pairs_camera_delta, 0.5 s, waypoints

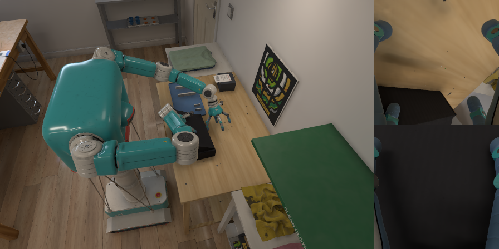R -17 17 1183, 35 33 88, -40 90 -18, 125, tips 0 -73 123, 71 0 124, 0 66 126, -70 0 124. L 193 4 1267, 32 88 36, 94 -35 2, 124, tips 0 63 123, 62 0 123, 0 -74 119, -63 0 123. Base. Camera 1058, 0 -62 -78

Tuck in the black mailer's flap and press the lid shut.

R: position x=+2 y=-2 z=+0 rotation rx=+0.1 ry=-0.2 rz=+0.1 grip=-3 thumb thumb_x=+0 thumb_y=+0 thumb_z=+1 index index_x=-3 index_y=+0 index_z=+2 middle middle_x=+0 middle_y=-2 middle_z=+1 ring ring_x=-3 ring_y=+0 ring_z=-1 | L: position x=-2 y=+2 z=-1 rotation rx=-0.2 ry=-0.3 rz=+0.1 grip=+2 thumb thumb_x=+0 thumb_y=+0 thumb_z=+0 index index_x=+0 index_y=+0 index_z=+1 middle middle_x=+0 middle_y=-1 middle_z=-1 ring ring_x=-1 ring_y=+0 ring_z=+0 | base forward=+0 left=+0 turn_left=+0.0
